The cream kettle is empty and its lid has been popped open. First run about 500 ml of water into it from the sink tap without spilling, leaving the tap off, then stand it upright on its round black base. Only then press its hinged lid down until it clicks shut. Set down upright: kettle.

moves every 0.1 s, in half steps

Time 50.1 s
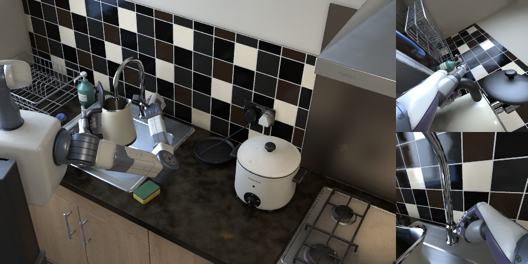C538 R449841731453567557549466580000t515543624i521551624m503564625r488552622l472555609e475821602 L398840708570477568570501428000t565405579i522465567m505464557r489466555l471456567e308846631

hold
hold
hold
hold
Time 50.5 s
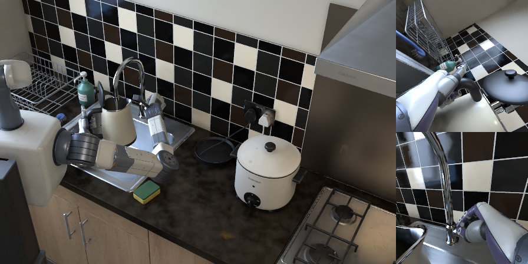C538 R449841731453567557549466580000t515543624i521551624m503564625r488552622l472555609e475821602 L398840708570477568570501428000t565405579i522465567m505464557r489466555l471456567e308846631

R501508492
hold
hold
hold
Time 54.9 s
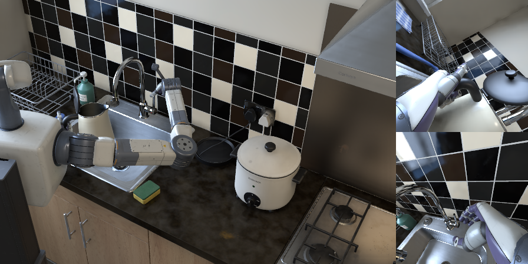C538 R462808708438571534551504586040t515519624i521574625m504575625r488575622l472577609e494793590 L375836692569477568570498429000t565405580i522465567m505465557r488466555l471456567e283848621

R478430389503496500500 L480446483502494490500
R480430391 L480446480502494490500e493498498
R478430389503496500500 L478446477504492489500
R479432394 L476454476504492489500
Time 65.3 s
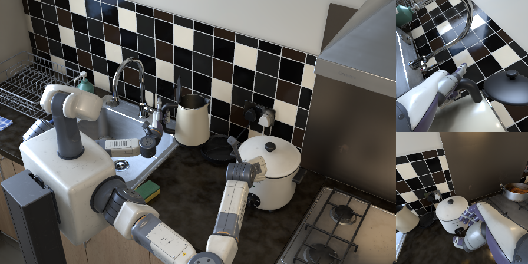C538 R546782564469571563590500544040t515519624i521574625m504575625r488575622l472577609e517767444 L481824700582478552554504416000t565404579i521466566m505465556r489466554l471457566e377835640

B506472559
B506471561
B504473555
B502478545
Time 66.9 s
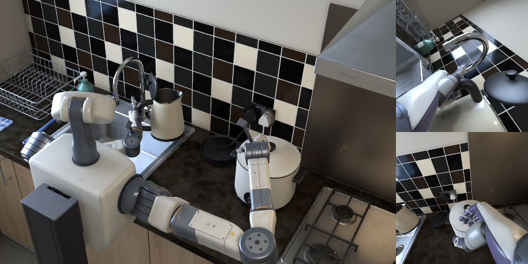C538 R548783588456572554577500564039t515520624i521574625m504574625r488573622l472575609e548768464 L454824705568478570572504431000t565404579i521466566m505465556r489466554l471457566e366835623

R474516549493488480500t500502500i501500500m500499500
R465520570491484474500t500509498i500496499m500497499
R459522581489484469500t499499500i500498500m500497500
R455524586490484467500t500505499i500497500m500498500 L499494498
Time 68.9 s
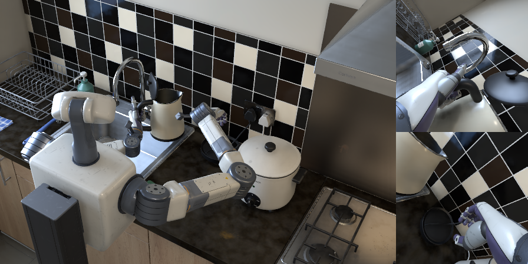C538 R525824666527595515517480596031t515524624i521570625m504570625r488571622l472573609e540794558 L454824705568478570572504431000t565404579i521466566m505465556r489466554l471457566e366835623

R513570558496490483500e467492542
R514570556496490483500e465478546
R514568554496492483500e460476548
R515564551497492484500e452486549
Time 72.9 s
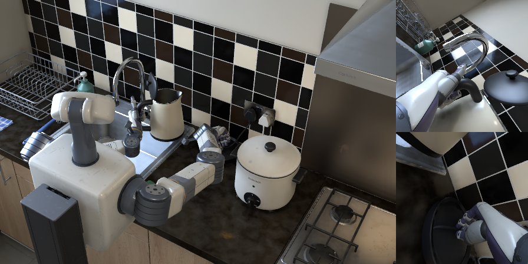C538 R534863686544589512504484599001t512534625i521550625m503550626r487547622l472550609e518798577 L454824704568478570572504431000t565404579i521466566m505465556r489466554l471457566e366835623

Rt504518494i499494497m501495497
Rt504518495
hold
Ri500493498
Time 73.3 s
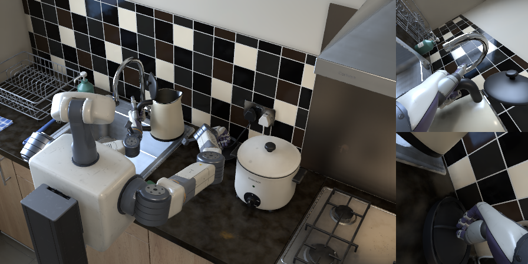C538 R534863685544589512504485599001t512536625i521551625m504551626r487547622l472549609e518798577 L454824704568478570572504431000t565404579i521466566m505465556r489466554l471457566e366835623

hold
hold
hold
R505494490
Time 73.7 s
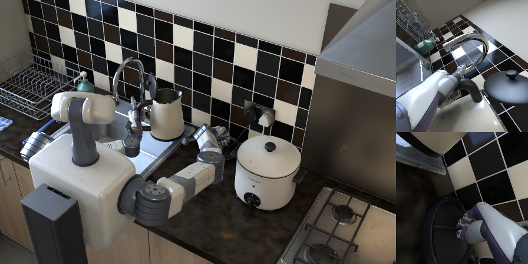C538 R534863686544589513503484599000t513535625i521550625m504551626r487547622l472549609e518798577 L454824704568478570572504431000t565404579i521466566m505465556r489466554l471457566e366835623

R507484483
R509476477
R508470469t503516495
R508474464t503517495
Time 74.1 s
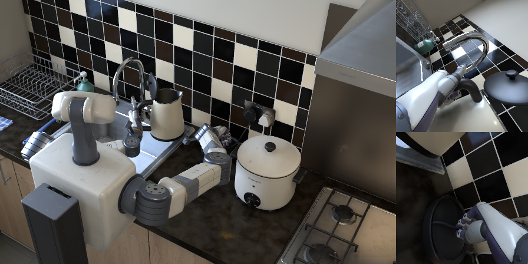C538 R535861683543589512504484599000t513535625i522550625m504551626r487547622l472549609e525796573 L454825705568478570572504431000t565404579i521466566m505465556r489466554l471457566e366835623

R510482460
R513490457
R512492455i499493497m500494497
R510492454
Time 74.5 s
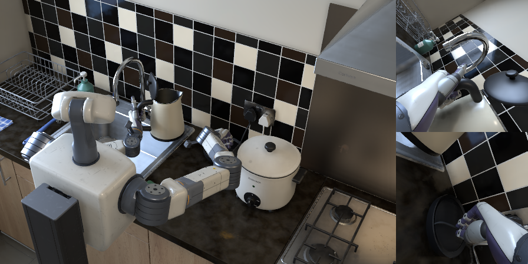C538 R537858675543589513504484599000t513536626i522550626m504550626r487547622l472549609e533794566 L454824705568478570572504431000t565404579i521466566m505465556r489466554l471457566e366835623

R509494455t503515495m501494498
R510494460t503516495
R508496467t502513496i499494498m501496498
R503498479t502511497i499495498m500496498
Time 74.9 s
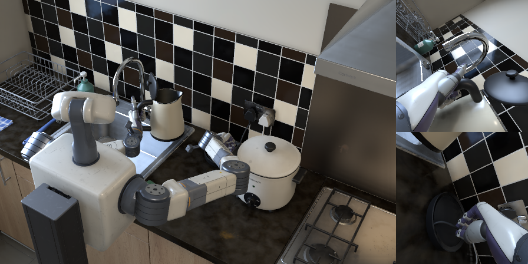C538 R539858667544589513504484599000t514536626i522551626m504550626r487547622l472549609e539794560 L454824705568478570572504430000t565404579i521466566m505465556r489466554l471457566e366835623

hold
hold
hold
R500496503
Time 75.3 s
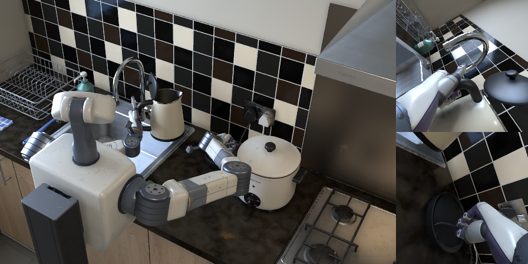C538 R539858667544589513504484599000t513536626i522552626m504550626r487547622l472549609e540794560 L454824705568478570572504431000t565404579i521466566m505465556r489466554l471457566e366835623

R501494507
R500492513
R500492513
R499490514t502512497
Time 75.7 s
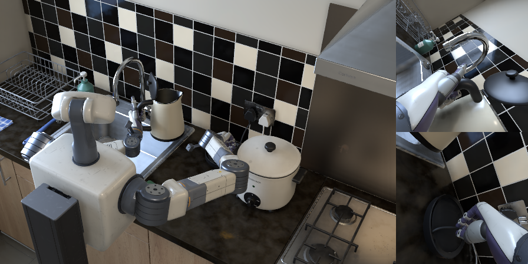C538 R539857669543589512504485599000t513536626i522552626m504550626r487547622l472549609e538793562 L454824705568478570572504431000t565404579i521466566m505465556r489466554l471457566e366835623

R500490513t502513496i499493498m500495498
R500492513t503514496
R500492513t503516495i499492497
Rt503518494i499493497m501494497
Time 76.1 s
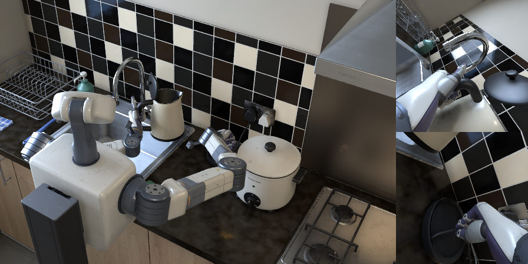C538 R539857672543589512504485599000t514536626i522550626m504546625r487547622l472549609e536793564 L454824705568478570572504431000t565404579i521466566m505465556r489466554l471457566e366835623

R501494502t502518494i499492497m501497499
hold
hold
Ri498492497
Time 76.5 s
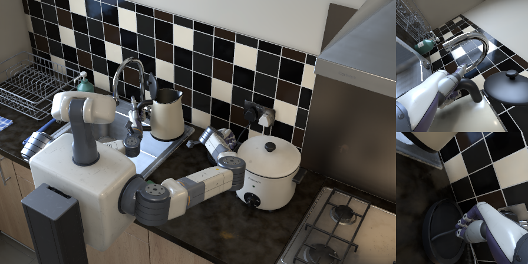C538 R539856673543589512504484599000t514536626i522549625m504545625r487547622l472549609e535793565 L454824705568478570572504431000t565404579i521466566m505465556r489466554l471457566e366835623

R499502498
R498514504
R499524508
R501526510t502514496i499494498m500499500
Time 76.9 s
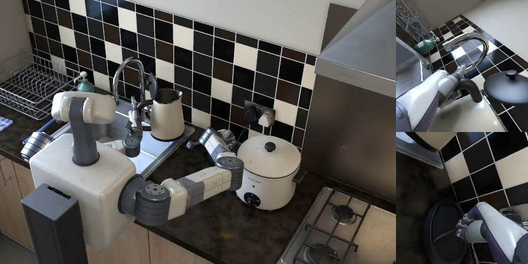C538 R539859674543589513504484599000t514537625i521550625m504545625r487547622l472549609e533794566 L454824705568478570572504431000t565404579i521466566m505465556r489466554l471457566e366835623

R501524507t502511497i499495498m499500500
R500520503
R497514503
R490508506m501500500
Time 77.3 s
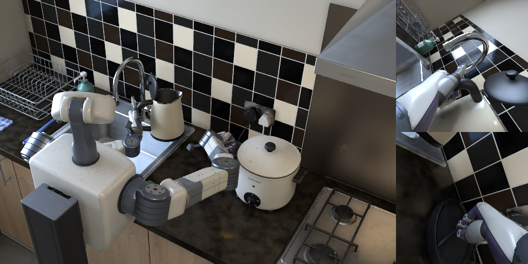C538 R539863676543589512504484599000t513536626i521549625m503545625r487547622l472549609e531797568 L454824705568478570572504431000t565404579i521466566m505465556r489466554l471457566e366835623

R485508513t502513497
R480508517t503515496i500495498m501499499
R479506518t504516496i500494498
R477506517t505516495m500498499
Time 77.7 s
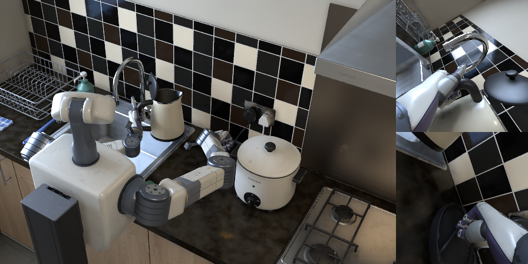C538 R536863679544589512504484599000t511536626i521548625m505545625r487547622l472549609e527797571 L454824704568478570572504431000t565404579i521466566m505465556r489466554l471457566e366835623

R477506517t505518494i499493497
R476506518
R476506518
R476506518
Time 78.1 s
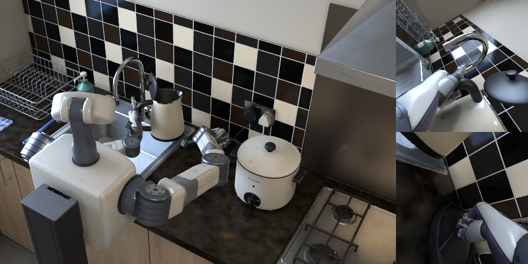C538 R533863683544589513504484599000t512538625i521550625m504545625r487547622l472549609e522797575 L454824704568478570572504431000t565404579i521466566m505465556r489466554l471457566e366835623

R476506515
R476506515
R481506511
hold
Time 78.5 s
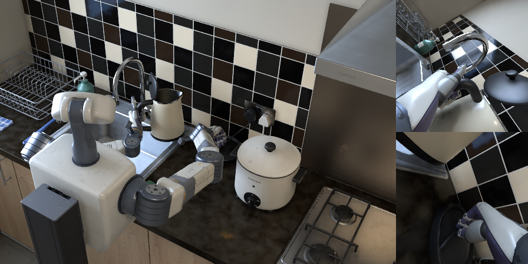C538 R530863686544589513504484599000t512538625i521550625m504545625r487547622l472549609e517798578 L454824704568478570572504431000t565404579i521466566m505465556r489466554l471457566e366835623

hold
hold
R494502500t504516495i499492497
R497498500t504512496i499495498m500501499r500502500l500502500
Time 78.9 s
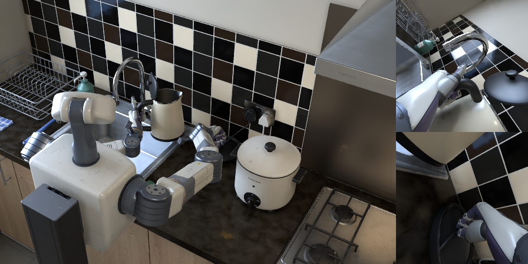C538 R529863687544589513504484599000t512538625i521550625m504545625r487547622l472549609e517798578 L454824704568478570572504431000t565404579i521466566m505465556r489466554l471457566e366835623

R497494500t503499499i500508501m500512501r500513500l499512501
R497490497t503491499i500516501m500515501r499516500l499515501
R496480495t504489500i500514500m500521503r500512500l500515500
R496470493t504489500i499513499m500517502r500509500l501508499
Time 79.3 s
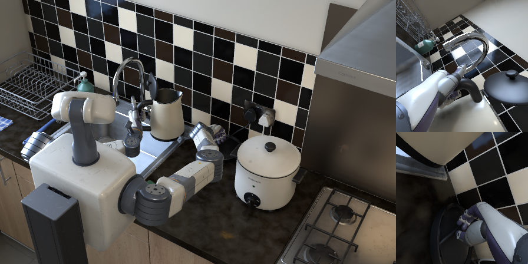C538 R529861687544589512504484599013t515532624i522562626m504557624r487561622l471564610e518796578 L454824705568478570572504431000t565404579i521466566m505465556r489466554l471457566e366835623

R496460493t501496500i499508498m500514501l501504499e521488490
R495454491i500502499m500506500
R491448487t499501500i500498500m500498499
R488444484m500496500
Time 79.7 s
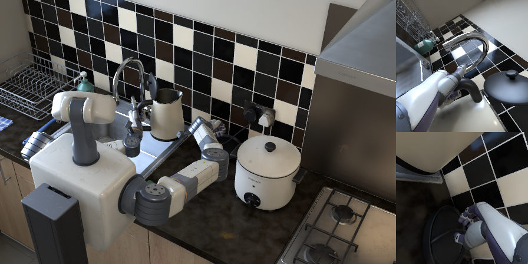C538 R528853685543589513504484599025t515528624i521568625m504569625r487566622l472568609e523793576 L454824705568478570572504431000t565404579i521466566m505465556r489466554l471457566e366835623

R488450484i500498501m500496500
R491460487
R494478490
Ri500499500
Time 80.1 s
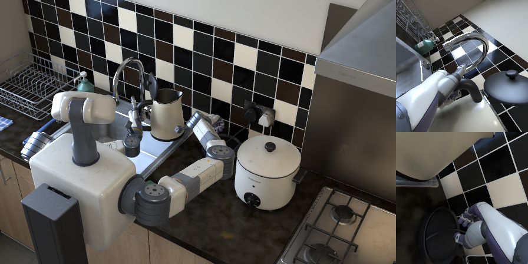C538 R527846683544589513504484599022t515528624i521566626m504565625r487566622l472568609e526789574 L454824705568478570572504431000t565404579i521466566m505465556r489466554l471457566e366835623

L500492497
hold
hold
hold
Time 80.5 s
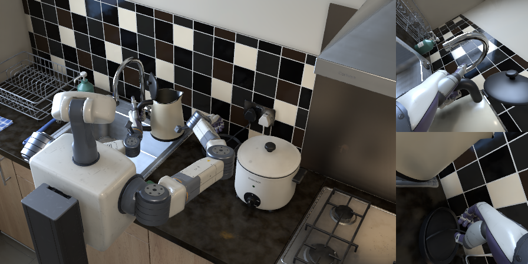C538 R526845683543589512504484599022t515528624i521565626m504565625r487566622l472568609e526789574 L454824705568478570572504431000t565404579i521466566m505465556r489466554l471457566e366835623

hold
hold
R499496496
hold
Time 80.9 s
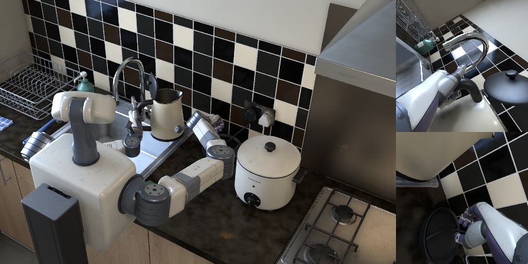C538 R526846683543589512504484599022t515528624i521565626m504565625r487566622l472568609e526789574 L454824705568478570572504431000t565404579i521466566m505465556r489466554l471457566e366835623

hold
R499498496
hold
R502506499t500498500i500503500m500503500r500502500l500503500
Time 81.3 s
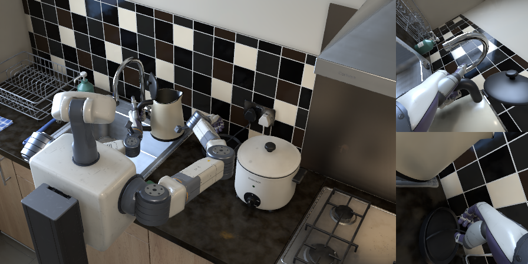C538 R526845683543589512504484599022t515528624i521565626m504565625r487566622l472568609e527789574 L454824705568478570572504431000t565404579i521466566m505465556r489466554l471457566e366835623

R505520503
R508534509t500498500i500502500m500502500
R509542513
R510544515
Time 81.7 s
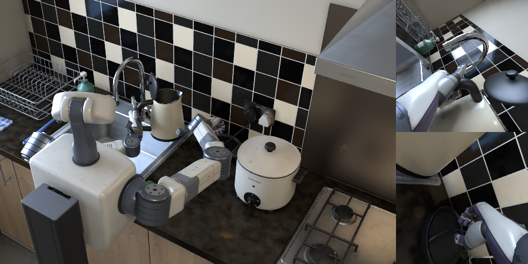C538 R528852685543589512504485599027t515526624i521568626m504568625r487568622l472571609e523792576 L455824705568478570572504431000t565404579i521466566m505465556r489466554l471457566e366835623

R512544514
R512538511
R510528505
R507520502
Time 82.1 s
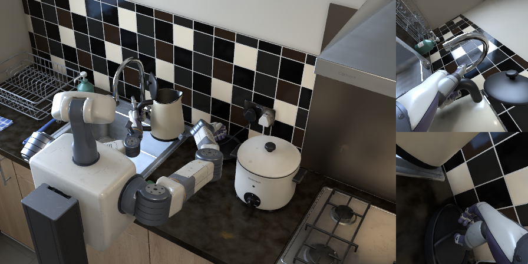C538 R530860688543589512504485599027t515526624i521568626m504568625r487568622l472571609e516796579 L454824705568478570572504431000t565404579i521466566m505465556r489466554l471457566e366835623

R507516499
R506512498
hold
hold
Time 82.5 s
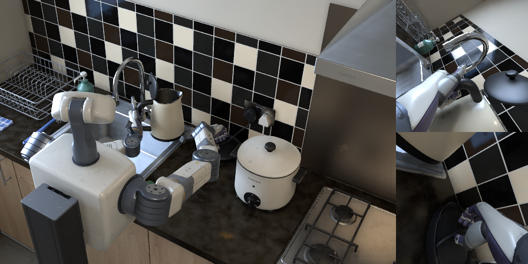C538 R531863688543589512504484599027t515526624i521568626m504568625r487568622l472571609e515798579 L454824705568478570572504431000t565404579i521466566m505465556r489466554l471457566e366835623

hold
Rt500505500i500495500m500495500r500494500l500495500
hold
Ri500494500m500495500r500494500l500495500
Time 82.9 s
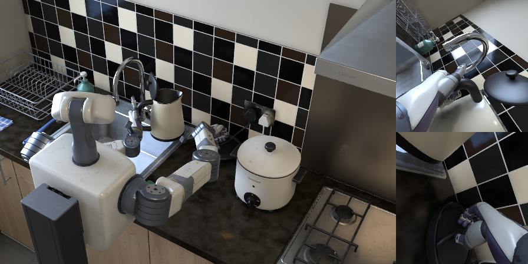C538 R531863688543589512504485599020t514529624i521564626m504564625r487564622l472567609e515798579 L454824705568478570572504431000t565404579i521466566m505465556r489466554l471457566e366835623

Rt501504500i500494500m500495500r500494500l500495500
Rt501504500i500494500m500495500r500494500l500495500
Rt501504500i500494500m500495500r500494500l500495500
Rt501505500i500494500m500495500r500494499l500495500
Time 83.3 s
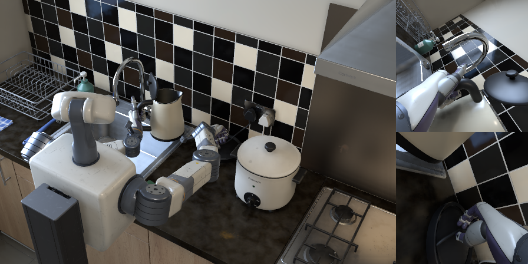C538 R532863688543589512504485599010t514532624i521557626m504559626r487557622l472561609e515798579 L454824705568478570572504431000t565404579i521466566m505465556r489466554l471457566e366835623

Ri500494500m500495500r500494499l500495500
Rt501506500i500493500m500494500r500494500l500495500
Rt500507500i500493499m500493499r500495500l501495500
Rt500508499m500492498r500496500l501495500
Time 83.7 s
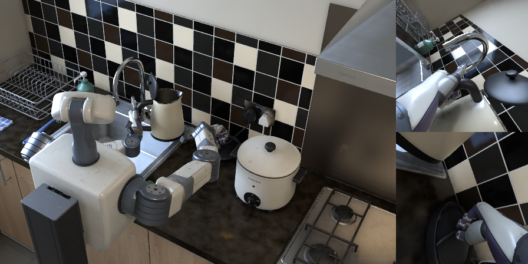C538 R532863688543589512504484599004t515534626i521551626m504555627r487549622l472555609e515798579 L454824705568478570572504431000t565404579i521466566m505465556r489466554l471457566e366835623

Rt500503499m500491498l500495500
Rt501509498m500495498l500496500
Rt501513496i499494498m501495497
Rt502518494i499493497m501495496
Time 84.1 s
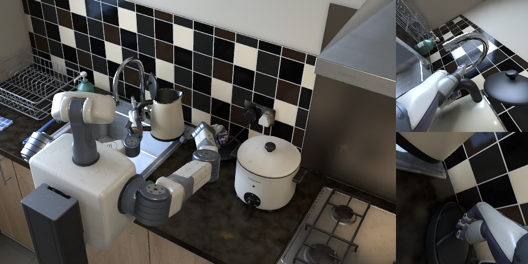C538 R532863688543589512504484599002t514534626i521549625m503553627r487547622l472550609e515798579 L454824705568478570572504431000t565404579i521466566m505465556r489466554l471457566e366835623

hold
hold
hold
hold
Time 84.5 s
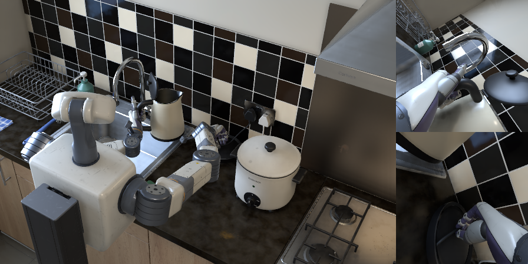C538 R532863688543589512504484599001t515536625i521549625m504554627r487547622l473549609e515798579 L454824705568478570572504431000t565404579i521466566m505465556r489466554l471457566e366835623

hold
R500490497
R499480493
R502476487t501514496i499494498
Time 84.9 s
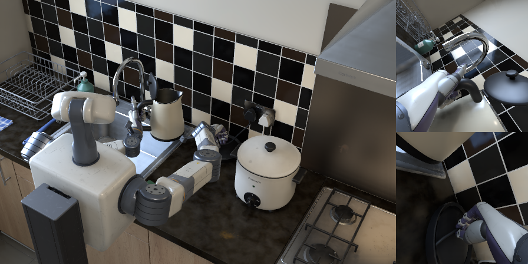C538 R531862688543589512504485599001t515536625i521549625m504554627r487547622l473549609e516797579 L454824705568478570572504431000t565404579i521466566m505465556r489466554l471457566e366835623

R504478483t501516495i499493497
R507484481
R507488481
R509492479
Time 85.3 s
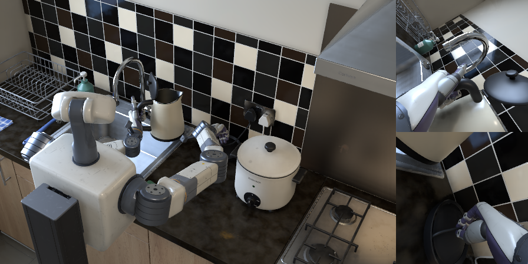C538 R532859685543589513504484599000t515536625i521550625m504553626r487547622l473549609e522796576 L454824705568478570572504431000t565404579i521466566m505465556r489466554l471457566e366835623

R506494479
R506494479
R507494478
R507496478t501512496i499494498m500496498
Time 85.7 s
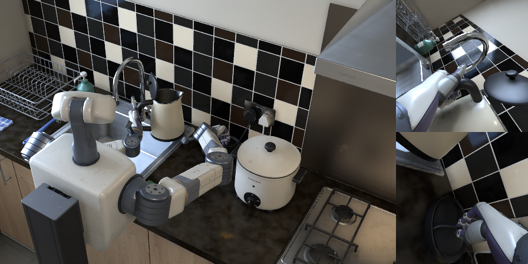C538 R534859682543589513504484599000t515536625i521550625m504553626r487547622l473549609e526795573 L454824705568478570572504431000t565404579i521466566m505465556r489466554l471457566e366835623

R504496478t501509498i499495499m500497499
Rt501510497m500496498
Rt501512497i500494498
Rt501514496i500494498
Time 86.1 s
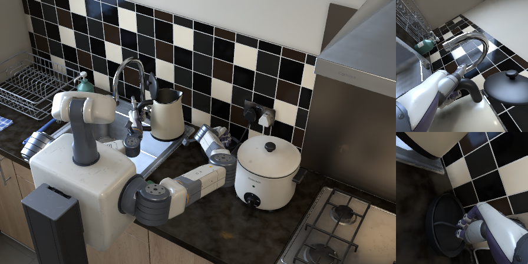C538 R534859679543589513504484599000t514535625i521550625m503552626r487547622l473549609e529795571 L454824705568478570572504431000t565404579i521466566m505465556r489466554l471457566e366835623

Rt502515495i499493497m501496498
Rt501516495i499492497
L507492496500502494500
Rm500495498 L521492500500506494500
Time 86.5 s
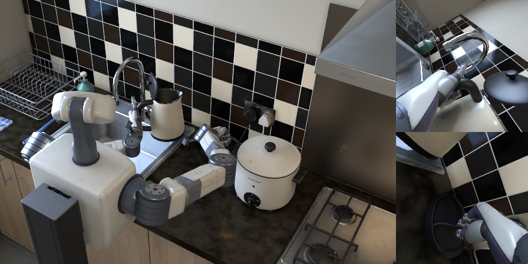C538 R534859679543589512504484599000t515536625i522550626m504552626r487547622l473549609e528795571 L455824705569478569572504430000t565404579i521466566m505465556r489466554l471457566e366835623

L537492503502512493500
Rt501516495 L549492505502514493500
L558494506502516493500
L561492506502518493500
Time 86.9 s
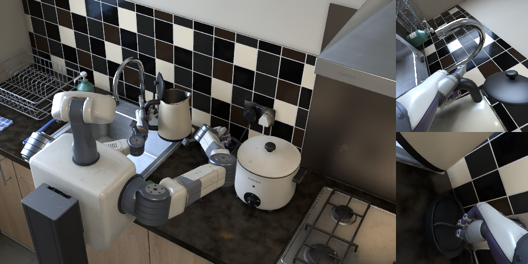C538 R534859679543589512504484599000t515536625i522550626m503551626r487547622l473549609e528795571 L464825706574477563565504424000t565404579i521466566m505465556r489466554l471457566e372835624

L558492506502518493500
L556492507500518494500
L556494507500516494500
L556494504500516494500e537484515
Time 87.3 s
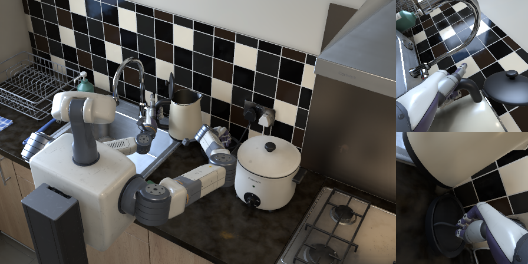C538 R534859679543589512504484599000t515536625i522550626m503551626r487547622l473549609e528795571 L476825708581475553555504417000t565404579i521466566m505465556r489466554l471457566e380833627

L548496501500512494500e530484511
L540498497499508496500e527490503
L529500494499504498500
L522500492
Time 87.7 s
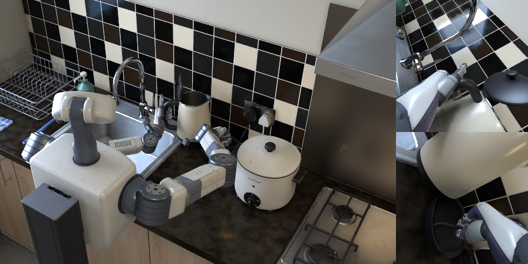C538 R534859679543589512504484599000t515536625i522550626m503551626r487547622l473549609e528795571 L485826708585476547550505413000t565404579i521466566m505465556r489466554l471457566e386831628

L516498491
hold
L502492496499500496500
hold
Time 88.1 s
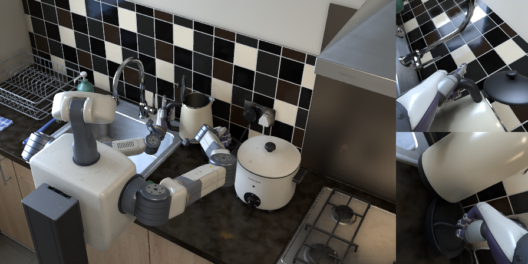C538 R534859679543589512504484599000t515536625i522550626m503551626r487547622l473549609e528795571 L487827707585476547549506413000t565404579i521466566m505465556r489466554l471457566e388831628

hold
L499490496498500494500
L500494494
L499498496
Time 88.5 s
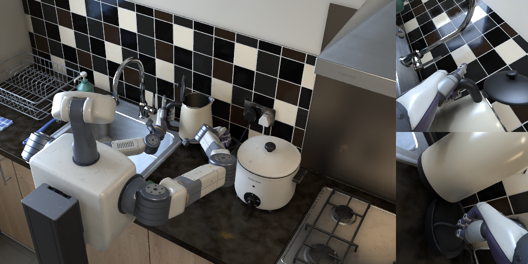C538 R534859679543589512504484599000t515536625i522550626m503551626r487547622l473549609e528795571 L487827707585477547549505413000t565404579i521466566m505465556r489466554l471457566e388831628

L499502496
L500502497
L500502497
L499500496
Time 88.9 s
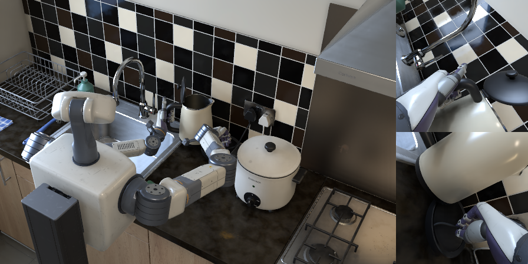C538 R534859679543589512504484599000t515536625i522550626m503551626r487547622l473549609e528795571 L487829708585477547549505413000t565404579i521466566m505465556r489466554l471457566e388832628

L499502496
L499504496
L502506496
L502490496
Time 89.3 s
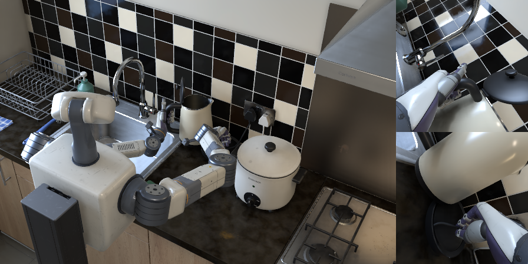C538 R534859679543589512504484599000t515536625i522550626m503551626r487547622l473549609e528795571 L487830707585476547550504413000t565404579i522465566m505465556r489466554l471457566e389832627

hold
hold
L499492498
hold
